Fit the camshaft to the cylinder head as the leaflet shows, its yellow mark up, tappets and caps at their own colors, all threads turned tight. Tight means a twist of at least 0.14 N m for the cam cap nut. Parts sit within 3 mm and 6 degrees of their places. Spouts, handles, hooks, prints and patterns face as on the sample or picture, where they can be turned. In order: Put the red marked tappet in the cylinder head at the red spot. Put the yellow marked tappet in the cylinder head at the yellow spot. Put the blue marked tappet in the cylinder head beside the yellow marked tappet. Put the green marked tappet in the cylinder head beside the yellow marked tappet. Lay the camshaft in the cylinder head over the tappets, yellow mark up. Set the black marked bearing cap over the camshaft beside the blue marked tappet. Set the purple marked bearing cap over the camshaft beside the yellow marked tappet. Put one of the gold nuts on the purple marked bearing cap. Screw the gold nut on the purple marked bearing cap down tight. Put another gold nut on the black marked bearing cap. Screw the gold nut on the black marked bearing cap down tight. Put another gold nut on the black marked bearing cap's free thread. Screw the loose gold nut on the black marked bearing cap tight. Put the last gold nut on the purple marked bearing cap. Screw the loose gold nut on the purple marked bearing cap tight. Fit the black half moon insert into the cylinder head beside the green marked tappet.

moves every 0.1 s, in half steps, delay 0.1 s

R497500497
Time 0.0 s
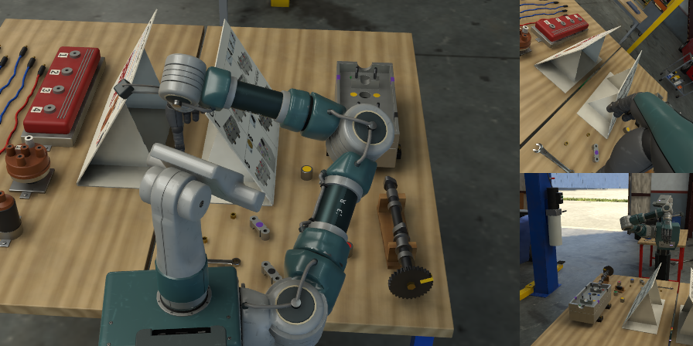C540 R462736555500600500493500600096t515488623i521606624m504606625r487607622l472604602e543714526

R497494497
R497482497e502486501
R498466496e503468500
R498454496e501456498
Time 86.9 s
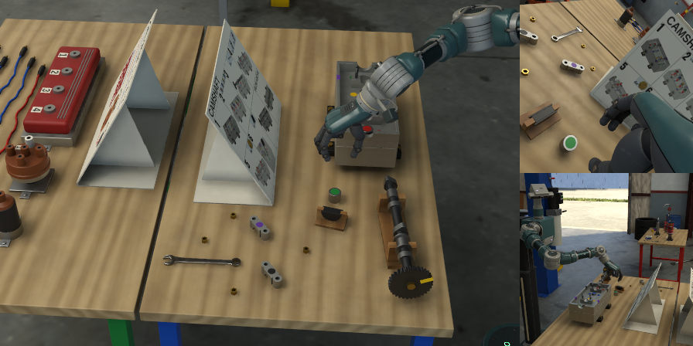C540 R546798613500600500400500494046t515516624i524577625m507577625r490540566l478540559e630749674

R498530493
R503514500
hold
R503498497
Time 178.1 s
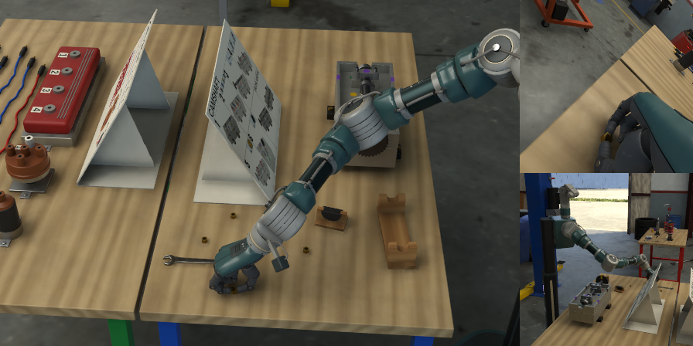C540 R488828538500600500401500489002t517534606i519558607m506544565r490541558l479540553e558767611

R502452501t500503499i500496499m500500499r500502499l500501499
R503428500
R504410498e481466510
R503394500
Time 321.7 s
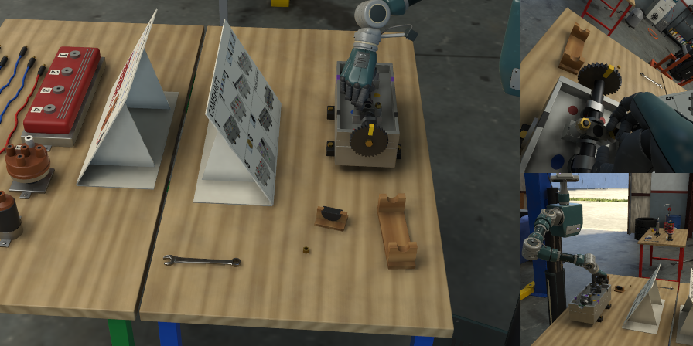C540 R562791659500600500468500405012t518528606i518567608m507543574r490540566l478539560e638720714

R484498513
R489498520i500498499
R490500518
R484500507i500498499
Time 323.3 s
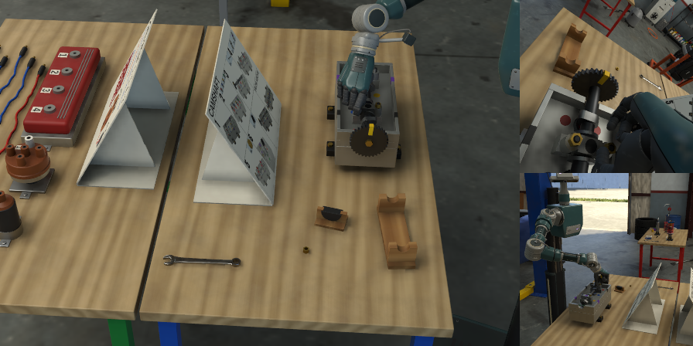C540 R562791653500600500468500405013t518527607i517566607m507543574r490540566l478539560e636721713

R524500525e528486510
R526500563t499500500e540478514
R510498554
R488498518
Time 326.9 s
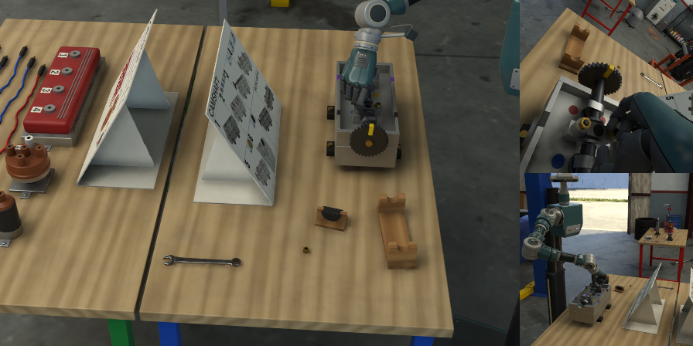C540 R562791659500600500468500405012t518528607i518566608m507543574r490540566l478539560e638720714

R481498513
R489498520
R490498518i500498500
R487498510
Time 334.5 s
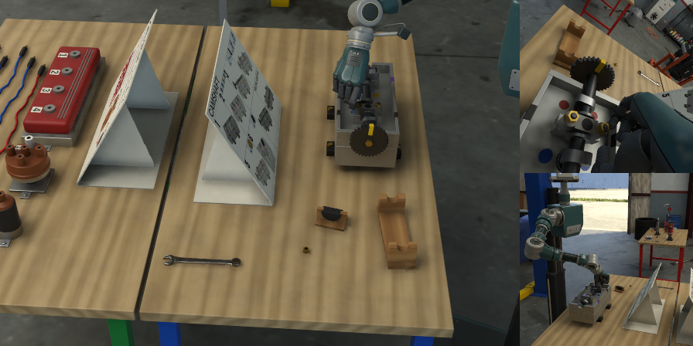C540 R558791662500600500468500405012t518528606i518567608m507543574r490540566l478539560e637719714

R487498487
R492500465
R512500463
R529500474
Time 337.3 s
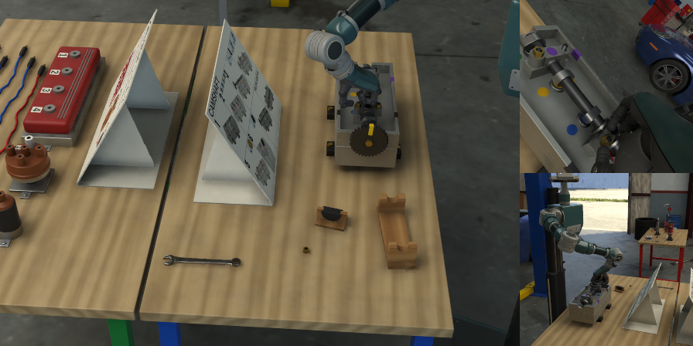C540 R561791657500600500596500528012t518528606i517566607m507543574r490540566l478539560e596713693

Ri500496500
Ri500496500
Rt500501500i500496500
Rt500502500i501496500
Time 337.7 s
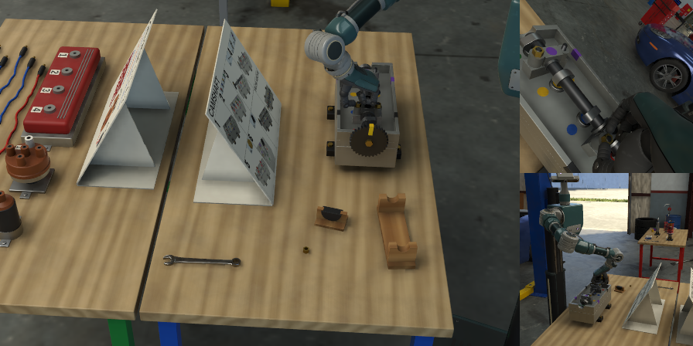C540 R561791657500600500596500528004t518533606i518561607m507543574r490540566l478539560e596713693

Rt500503500i501495500
Rt500502500i500501500
Rt501505497i501494497m500500499r500500499l501500499
Rt501512493i502488492m500500497r500500497l501500497
Rt502517490i503482489
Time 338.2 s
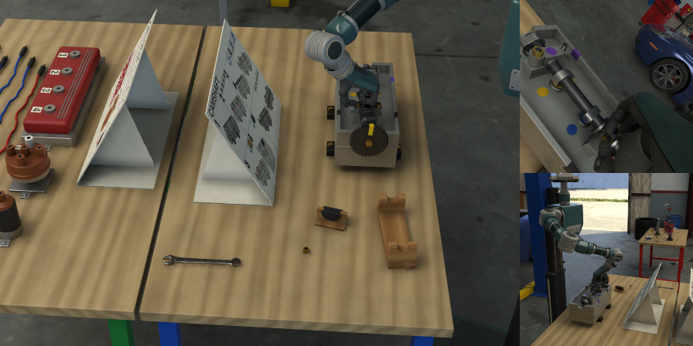C540 R561791657500600500596500528001t518535606i518559608m507543573r490540565l479539558e596713693

Ri504483489m500500497r500500497l501500497
R501498496500514500500t502518490i504482489m500500497r500500497l501501497
R500500497500538500500i504482488m500500497
R500500497500552500500t502518489m500500497r500500497l500500498e512506510
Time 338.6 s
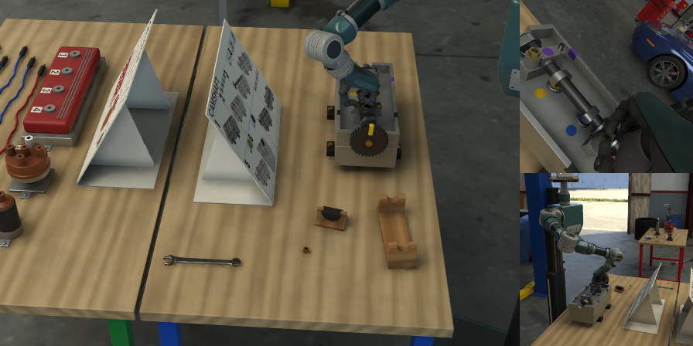C540 R561791657500600500599500516001t518535606i518559608m507544569r490540561l479540555e597714694

R501500496500552500500m500500497r500500497l500500498
R500500497500548500500
R500500497500542500500m500500497r500501498l500501498
R500500497500538500500
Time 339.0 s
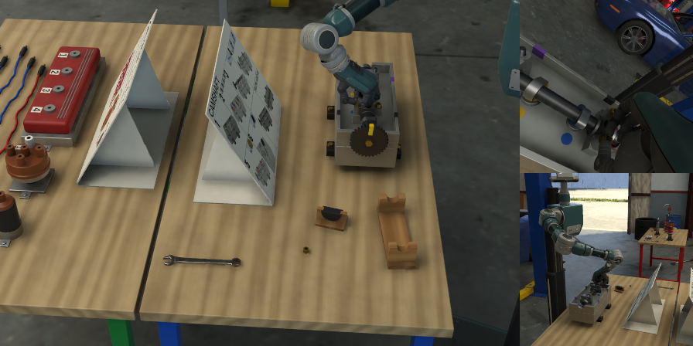C540 R561791657500600500598500481001t518535606i518559608m507544566r490540558l479540552e601716697

R500500497502534501500
R500500497502532501500m500501498r499501499l500501499
R500500497500530500500
R498500496500528500500
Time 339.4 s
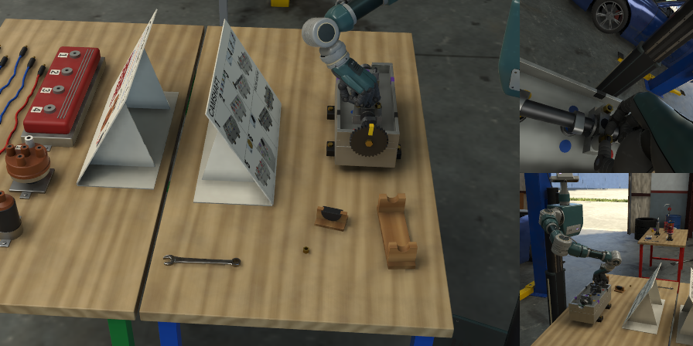C540 R561791657500600500591500458001t518535606i518559608m507544563r490542557l478541551e604717699

R498500496500526500500r500501499l500501500
R500500497500518500500e509496508
R500500497499508502500
hold
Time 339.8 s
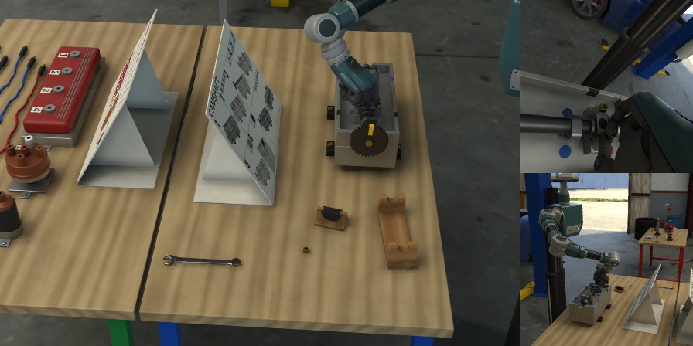C540 R561791657500600500584500446002t518535606i518559608m507545563r490542556l478542551e606717701

hold
R498500496500524500500
R498500496500546500500
R498500496500556500500
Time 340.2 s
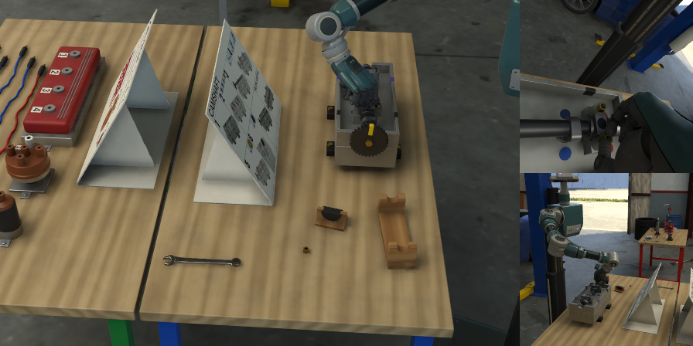C540 R561791657500600500574500433002t518535606i518559608m507545563r490542556l478542551e609718703

R498500496502556501500
R498500496502554501500e538498523
R497500497500550500500
R497500497500544500500
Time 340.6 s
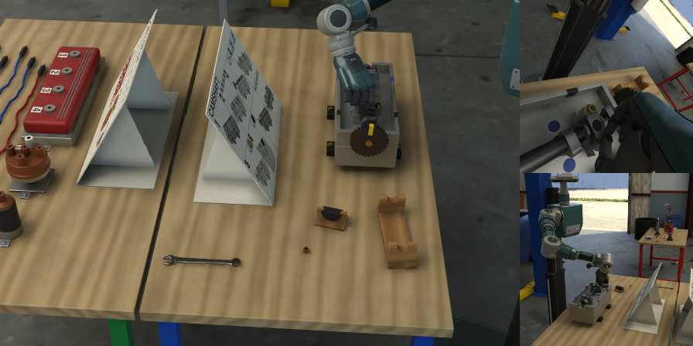C540 R561791657500600500544500410002t517535606i518559608m507545563r490542556l478542551e617718707

R497500497500540503500
R497500497500538503500
R497500497500536500500
R497500497500532500500
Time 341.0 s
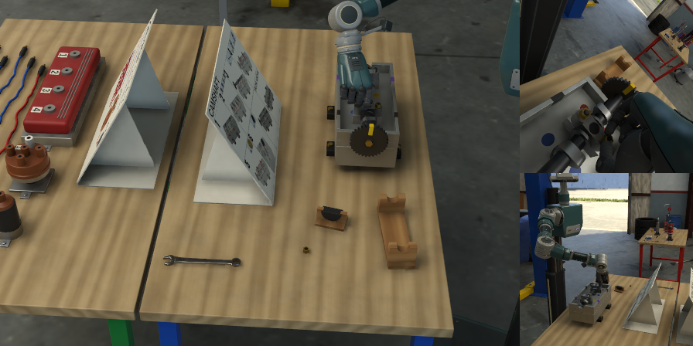C540 R561791657500600500518500402002t515535606i518559608m507545563r490542556l478542551e624718710

R495500496502530501500
R495500496502528501500
R494500498502526501500e516492508
hold
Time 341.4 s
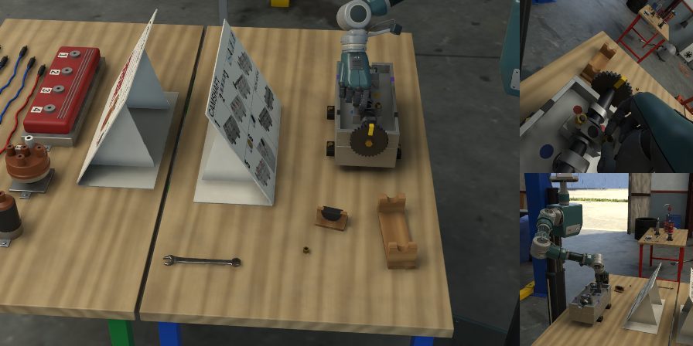C540 R561791657501600500498500400002t514534606i518559608m507545563r490542556l478542551e628717712

R494500498500506503500
hold
hold
Rt506514492i503486491
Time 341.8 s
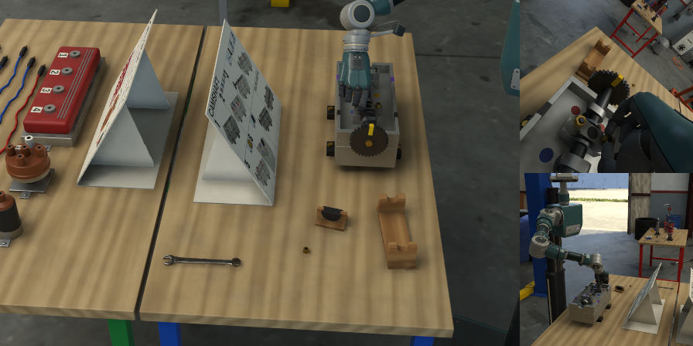C540 R561791657500600500496500400002t514534606i518559608m507545563r490542556l478542551e629717712

Rt502505498i501495498
Rt500499500i500501500
Rt499498500
Rt499498500i499502500
Rt499497500i499503500
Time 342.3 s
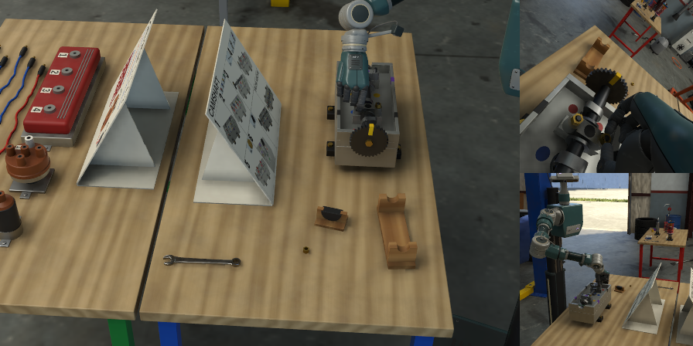C540 R560791657499600500495500400005t513533606i518560608m507545563r490542556l478542551e629717712

Rt500494501i499506499m500500502r500499501l500499501
Rt502496500m500499506r500497503l500500503
Rt503498500m500498507r500498506l500499504
Rt503500500i500501500m500499507l501497504
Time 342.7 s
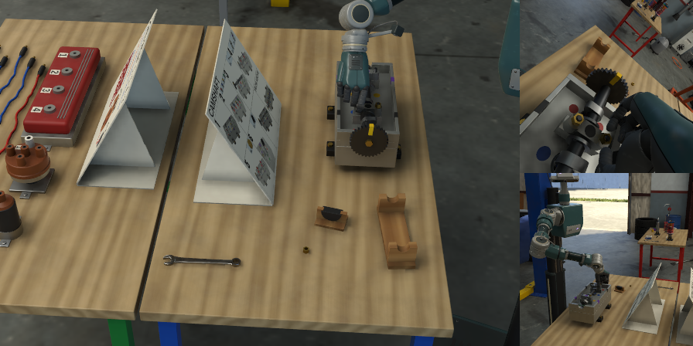C540 R560791657499600500495500400012t515528606i517566607m507543568r490540559l478541554e629717712

Rt502500500m500500505r500500503l501498505
Rm500501504r500500502
Rt501500500r500500502
Rr500500502l500500502
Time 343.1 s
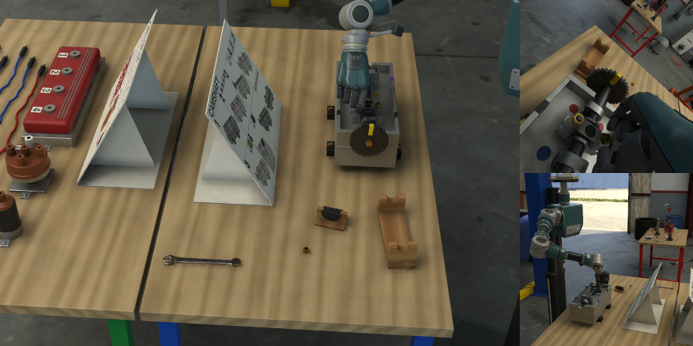C540 R560791657499600500496500400012t517528606i518566607m507544574r490540564l479539559e629717712

Rr500500502
R501496498r500500502
R501488498
R501476496
R495458491500502500500
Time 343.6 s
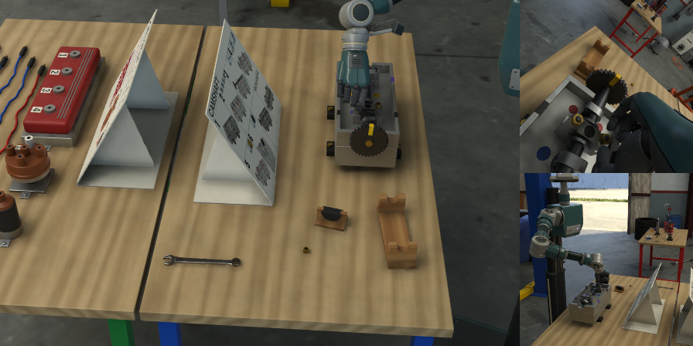C540 R560789657499600500496500400012t517528607i518566607m507544574r490540566l478539560e630716713

R484450482500504500500
R458472460501510498500
R430506437501516498500e430512469
R415524423500520500500e419518457
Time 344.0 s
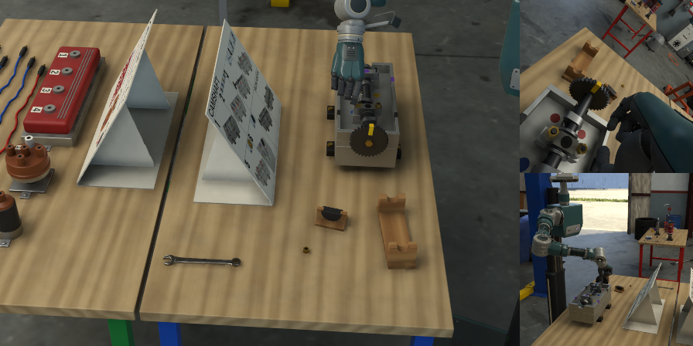C540 R552784649500600500489500401012t517528607i518566607m507544574r490540566l478539560e621716710

R414526422500522500500e421520451
R419526419502522501500e425520447
R423528417500522503500e429522442
R431528410500522503500
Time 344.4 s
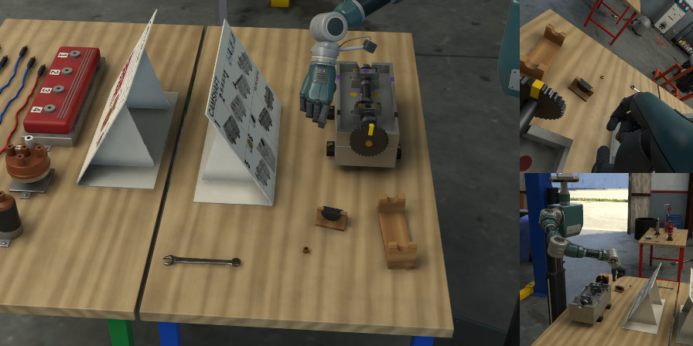C540 R534789633500600500473500404012t517528607i518566607m507544574r490540566l478539560e605719699

R442530404500522503500
R455530394500524503500
R468530391502524501500e448514431
R481530387500524500500e452508432
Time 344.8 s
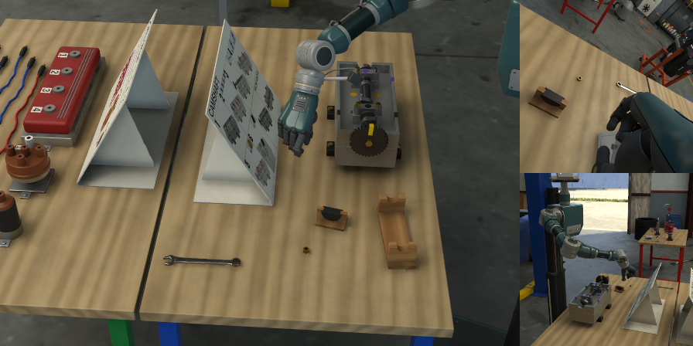C540 R524796611501600500458500409012t517528607i518566607m507544574r490540566l478539560e593723684

R494528384499522502500
R505528383500522503500
R511528385500522503500
R514528385499520502500
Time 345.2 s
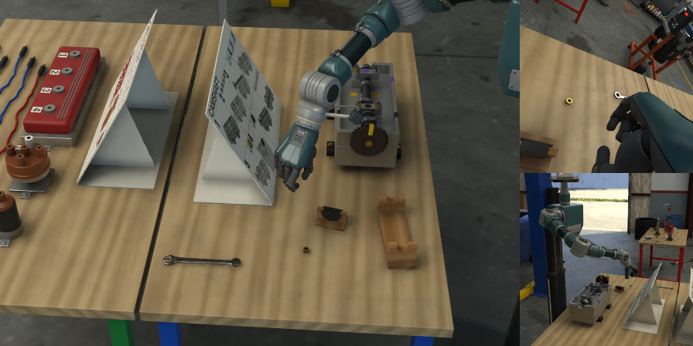C540 R524801587500600500444500417012t517528607i518566607m507544574r490540566l478539560e585726670

R514530390500520500500
R511538414502516501500e504552426
R508546439500510503500e521564440
R506544471499506502500e526554465
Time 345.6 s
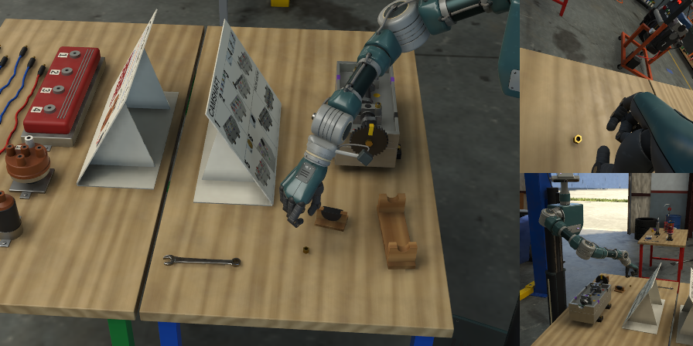C540 R526809569500600500435500424012t517528607i518566607m507544574r490540566l478539560e585737654

R504530493e518534481
R502514501e511516493
R502506501
hold
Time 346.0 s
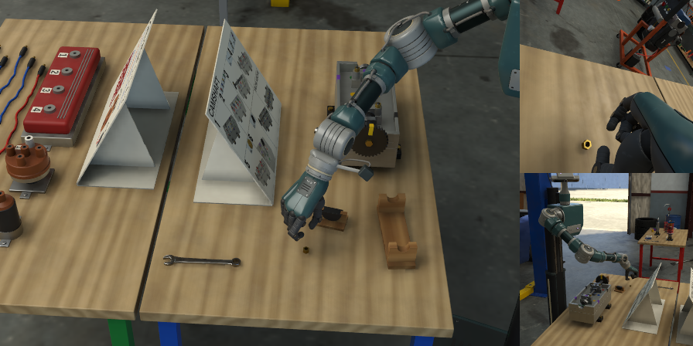C540 R526814568500600500434499425012t517528607i518566607m507544574r490540566l478539560e588742652

hold
R503498500
hold
R501504498500498500500
R501514498500494500500e502508491
R503530497500490500500e510520482
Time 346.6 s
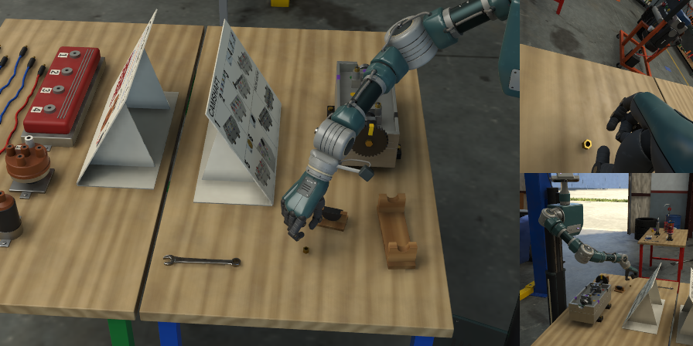C540 R526814568500600500435499424012t517528607i518566607m507544574r490540566l478539560e588742651

R504546495500486500500e513526472
R504552495500486500500e518530465
R503544497502492501500e518526468
R503534500e512518476
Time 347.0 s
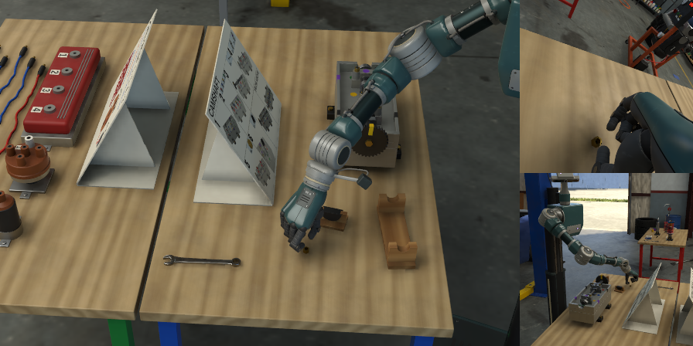C540 R526824567500600500442500419012t517528607i518566607m507544574r490540566l478539560e592748645

R501526498500498500500
R503518500
R501508498
hold
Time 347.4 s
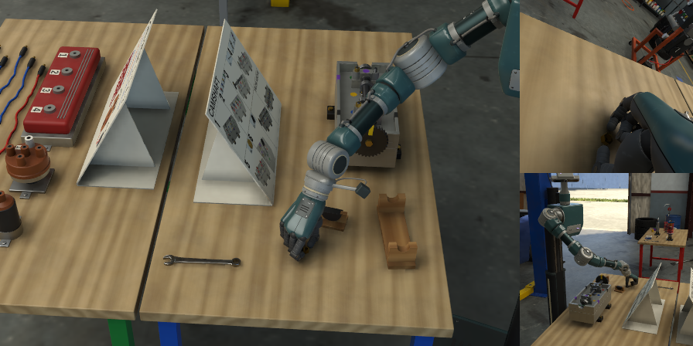C540 R526828567500600500443500418012t517528606i518565607m507544574r490540566l478539560e592749643

hold
Rt500505500i500496501
hold
hold
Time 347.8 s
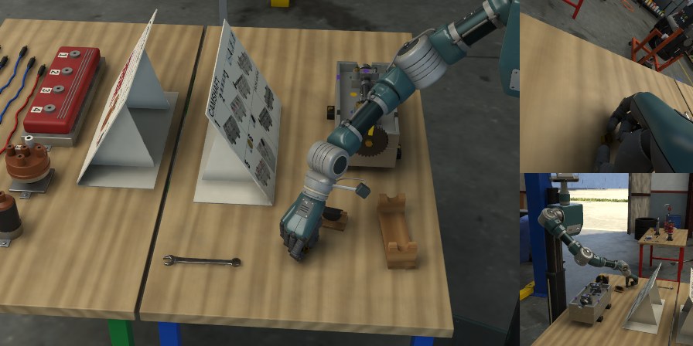C540 R526828567500600499443499418007t517531606i518563607m507544574r490540566l478539560e592749643

Ri500496501
Rt500501500i500496501
Rt500502501i500496501
Rt500503500i500496500
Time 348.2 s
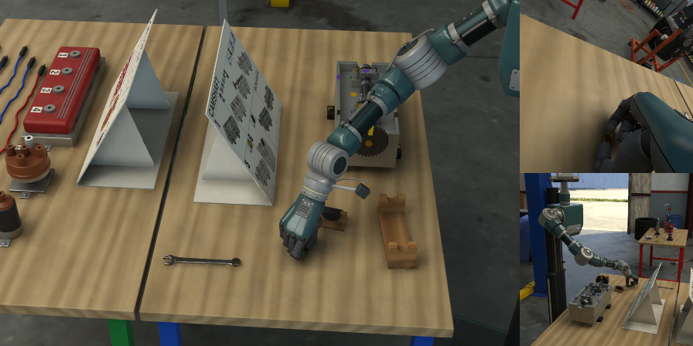C540 R526828567500600499443499418004t517533606i518560607m507544574r490540566l478539560e592749643

Rt500499500i500500501
R505506504t500501498i500498499m500500499r500500499l501500499
Rt501502498i501497498m500500497r500500497l501500497
hold
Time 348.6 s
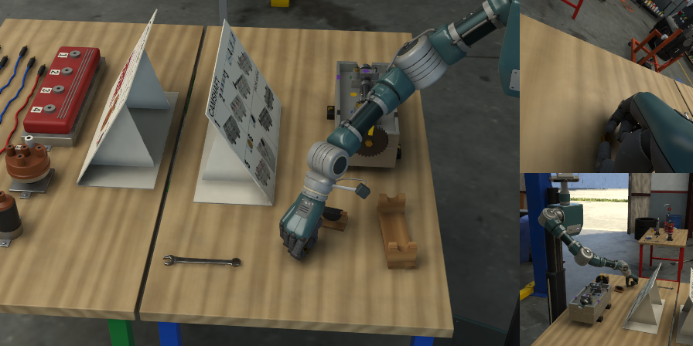C540 R526828567500600499443499418003t517534605i518559607m507544573r490540565l479539559e592749643

Rt501503499m500500497r500500497
Ri500497500m500500497r500500497l500500498
Rm500500497l500500498
Rm500500497r500500497l500500498
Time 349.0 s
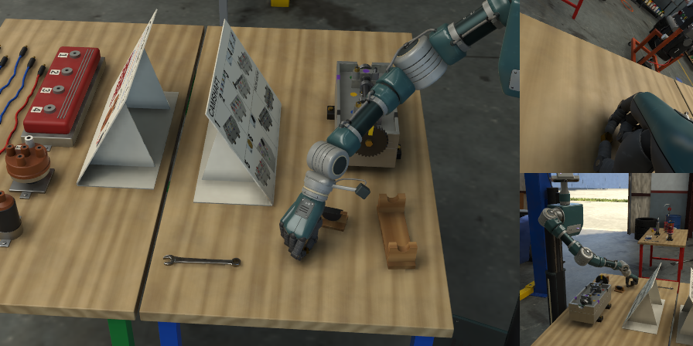C540 R526828567500600499443499418002t518534605i518559607m507544569r490540561l479539556e592749643

R505502504m500500497r500501498l501501498
R503498503
R503492503m500500497r500501498l500501498
R502484501
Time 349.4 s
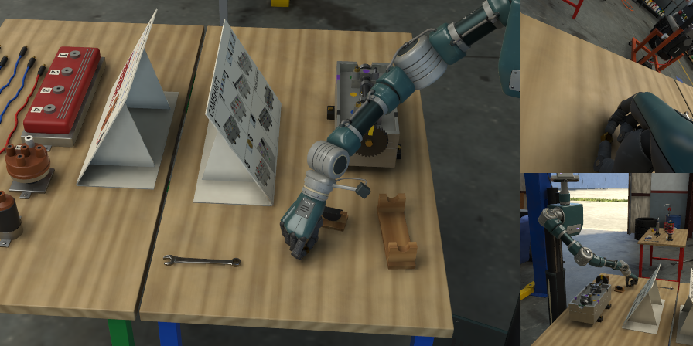C540 R526828567500600500443500418002t518534606i518559607m507544566r490540559l479540554e592749643

R503474500
R503468500t500503499i501496498m500501500r499502499l500501499
R503452503
R502434510500498500500
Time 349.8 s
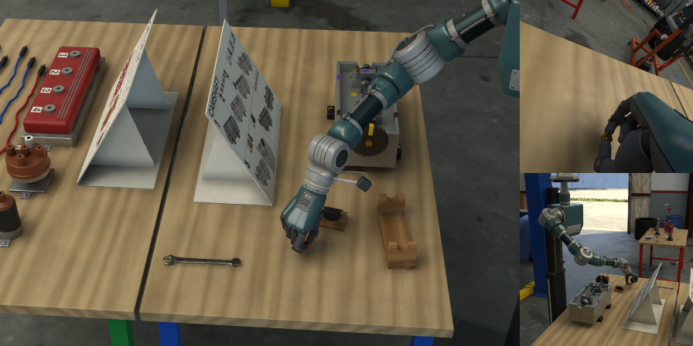C540 R526821568500600500443500418002t518534606i519558607m507545565r490542557l478541552e591748647

R502430535500488500500
R503446572500476500500
R502462599501470498500
R501470609500468497500
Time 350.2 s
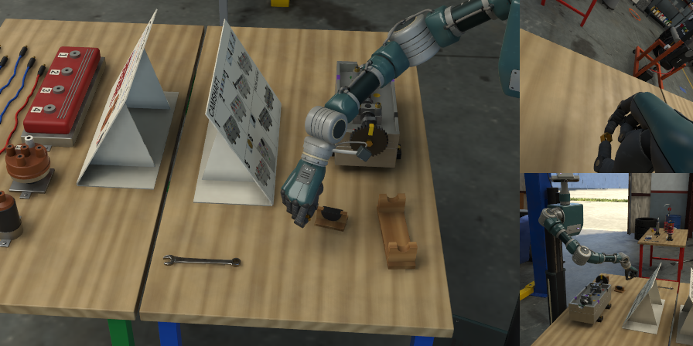C540 R526809581500600500455500411002t518534606i519558607m507545565r490542557l478542552e591742662

R502472608498466499500
R504474609500464500500e513474563
R505474608500464500500
R505472608501466498500
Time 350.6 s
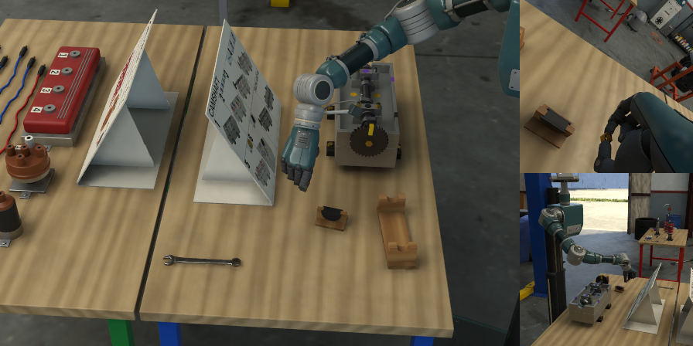C540 R527804604499600500479500402002t518534606i519558607m507545565r490542557l478542552e594737675

R509474606501466498500
R513474604501464498500
R521472605500464500500
R526472604500464500500e514472540
